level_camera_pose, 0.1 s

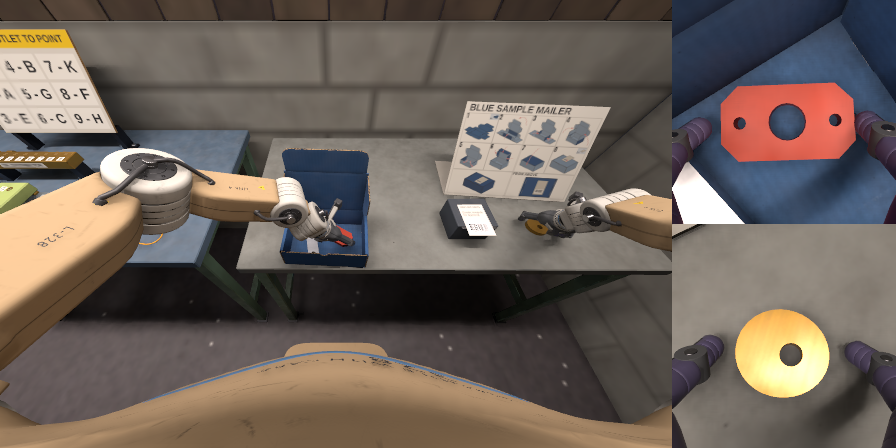R 658 596 417, 35 82 46, 79 0 -61, 83, tips 0 -50 146, 0 50 146. L 0 591 382, 27 87 42, 84 0 -54, 98, tips 0 56 146, 0 -58 146. Base. Head 0 54. Camera 1411, 0 81 58, 100 0 0
R664649354535582546579500439083t500500500i500500500 L500648346527587542584500446098t500500500i500500500 B500500500 E500500

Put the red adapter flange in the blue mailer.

R664649354534582546580500440066t500503500i500495500 L500638345527587542584500446087t500494501i500510501
